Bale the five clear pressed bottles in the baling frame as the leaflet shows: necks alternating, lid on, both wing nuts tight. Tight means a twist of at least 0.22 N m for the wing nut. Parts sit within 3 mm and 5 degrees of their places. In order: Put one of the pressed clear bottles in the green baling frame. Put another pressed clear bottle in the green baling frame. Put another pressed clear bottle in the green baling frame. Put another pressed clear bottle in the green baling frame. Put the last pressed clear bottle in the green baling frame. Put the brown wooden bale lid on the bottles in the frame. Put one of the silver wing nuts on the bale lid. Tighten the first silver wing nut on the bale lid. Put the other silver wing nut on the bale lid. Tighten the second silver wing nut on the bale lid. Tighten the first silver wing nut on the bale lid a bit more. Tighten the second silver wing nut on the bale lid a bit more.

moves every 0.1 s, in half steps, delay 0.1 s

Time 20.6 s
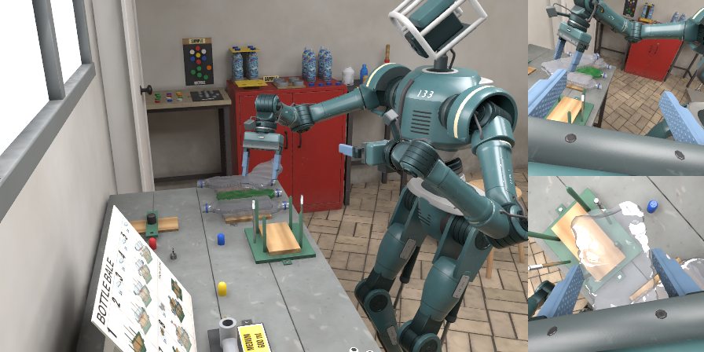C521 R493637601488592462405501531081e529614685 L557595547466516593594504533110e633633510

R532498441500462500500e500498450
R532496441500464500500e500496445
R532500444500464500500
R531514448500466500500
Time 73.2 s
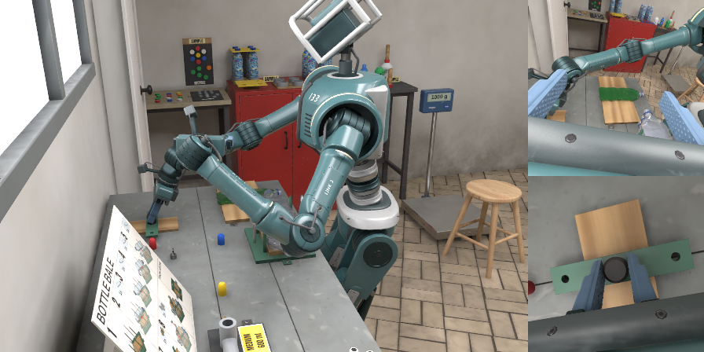C521 R406675617455589494483498599028e484625673 L460595568503516599600504496110e517633505

hold
hold
R500474500
R501444499
R510416496500494500500e491480514
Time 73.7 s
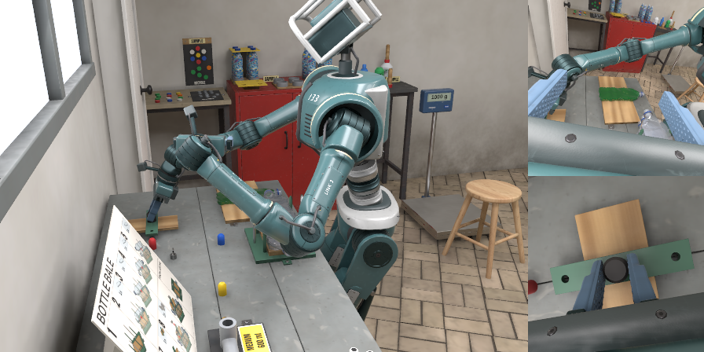C521 R406669617456589494483498599027e483623674 L460595568503516599600504496110e516633505

R523408495500486500500
R541424491500476500500
R555448486500468500500
R563466482500464500500
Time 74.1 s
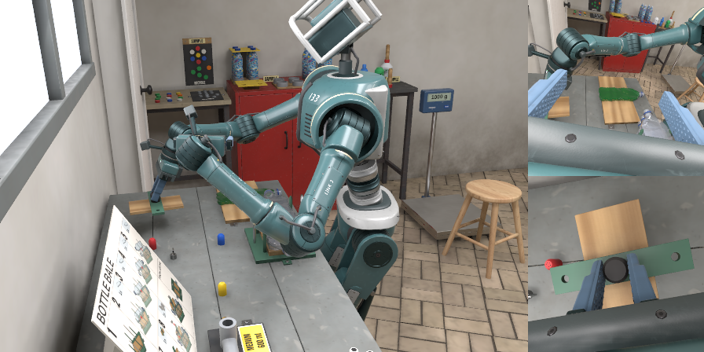C521 R412655615457589488471498596027e481620678 L460595568503516599600504496110e516633505

R565472482500462500500
R565472482500462500500
R564472483501462499500
R564474483500462500500
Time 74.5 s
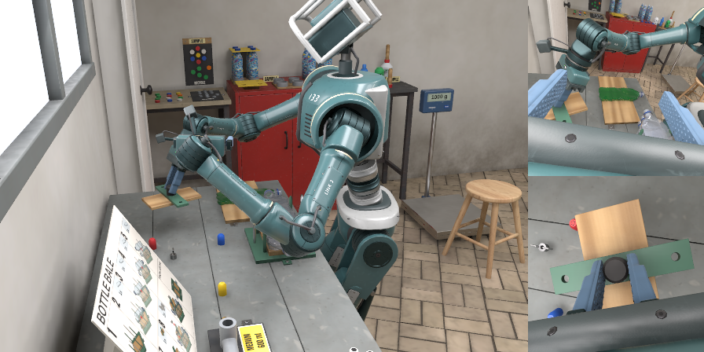C521 R427648610463590476443498582027e483621686 L460595568503516599600504496110e517633505

R564474483500462500500
R565474482500464500500
R565472482500464500500
R567472483499464499500
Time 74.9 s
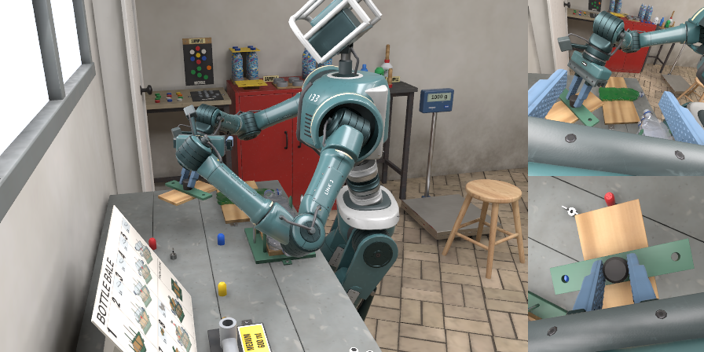C521 R439643607469589467425498566027e483621689 L460595568503516599600504496110e516633505

R565472484500464497500
R568474484501462499500e500500500
R572476483500462500500
R580482482500464500500
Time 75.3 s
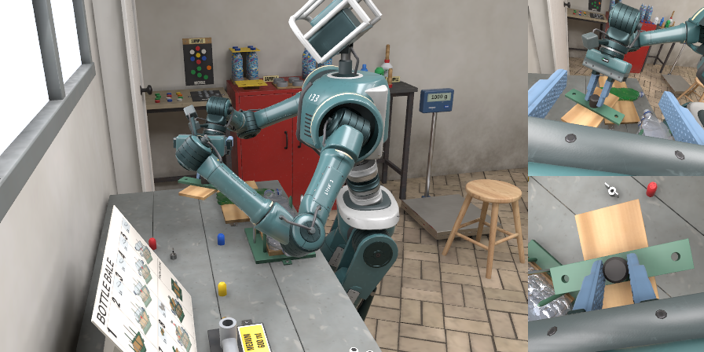C521 R454637603480590461410499543027e483620690 L460595568503516599600504496110e517633505

R584484481500464500500
R592488478499462499500
R600490477499462499500
R605494477500464500500
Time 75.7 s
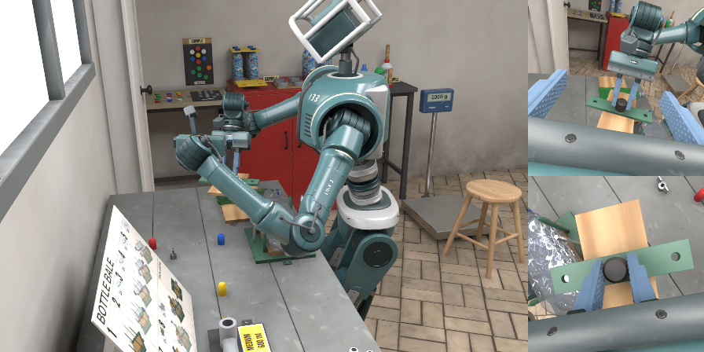C521 R475634598494589456401500514027e483621688 L460595568503516599600504496110e517633505

R608498477500464500500
R609500478500464497500e501514463
R602502480500466497500e502516459
R577516485499478499500
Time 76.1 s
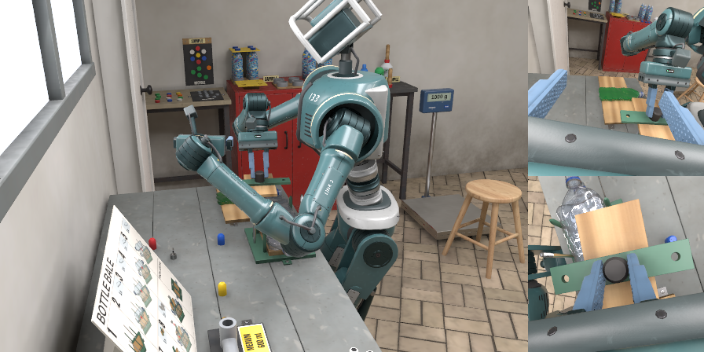C521 R495634594505590456400501491027e483622683 L460595568503516599600504496110e517633505

R545526490500488500500
R520520495
hold
R500500500
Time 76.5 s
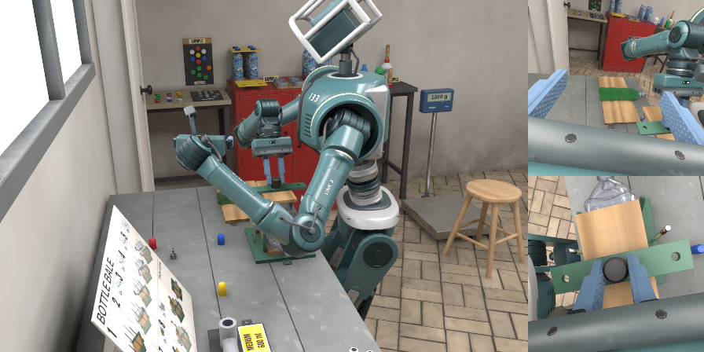C521 R504638591508590456402501483027e484625679 L460595568503516599600504496110e516633505

hold
R500500497
R500500480
R504500460499500501500
R505502456
R505504465497502500500
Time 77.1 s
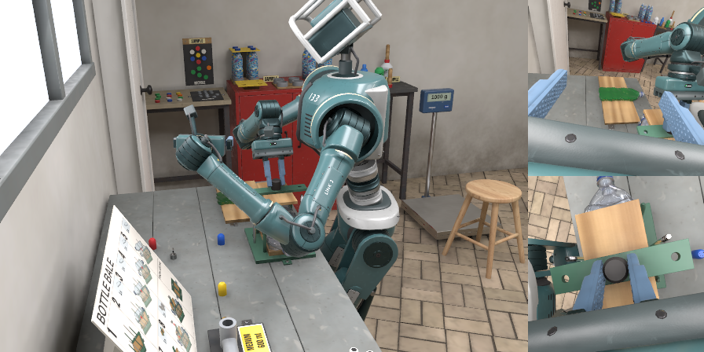C521 R504638586508589456402500483027e483625673 L460595568503516599600504496110e516633505

R503502480497502500500
R502500493
hold
hold
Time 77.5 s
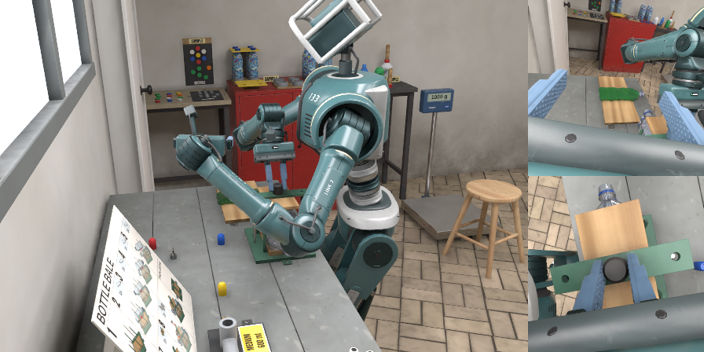C521 R505639582507589455401500484027e484625671 L460595568503516599600504496110e516633505

hold
R500500500500498500500
R500508500
R500516500
R499522501
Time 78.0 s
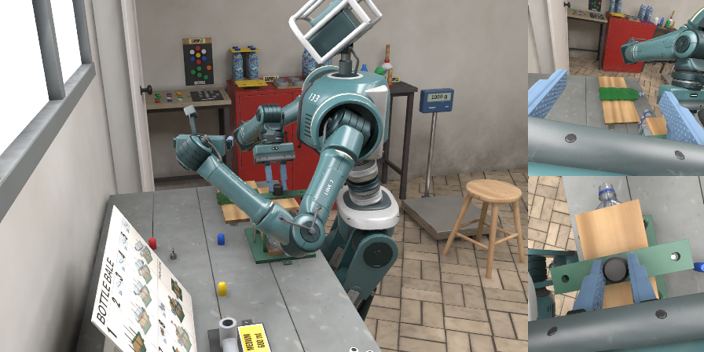C521 R504641582508589455401500483027e484626672 L460595568503516599600504496110e516633505

R500524500
R500526500
R500524500
R501514501
